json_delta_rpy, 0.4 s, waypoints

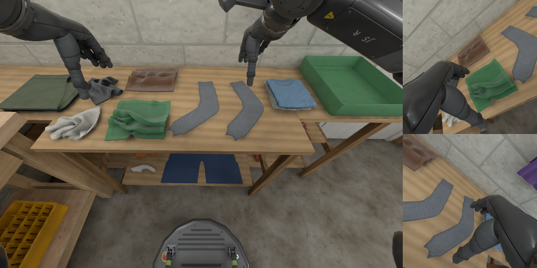R 537 -126 1043, 0 0 -100, 100 0 0, 96, tips 15 -12 123, 21 106 124, 4 106 125, -13 107 122, -28 104 102. L 441 236 1080, 0 0 -100, -100 0 0, 96, tips 15 12 123, 21 -106 124, 4 -106 125, -13 -107 122, -28 -104 102. Base. Head 0 46. Camera 142 0 1272, 59 0 -81, 0 -100 0

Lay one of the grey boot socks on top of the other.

{"right": {"position": {"x": 0.8, "y": 0.7, "z": -0.4}, "rotation": {"roll": 0.0, "pitch": 0.0, "yaw": 0.1}}, "left": {"position": {"x": 0.9, "y": 0.6, "z": -0.6}}, "base": {"forward": 86.6, "left": -59.0, "turn_left": 0.0}, "head": {"pan": -0.2, "tilt": 0.0}}
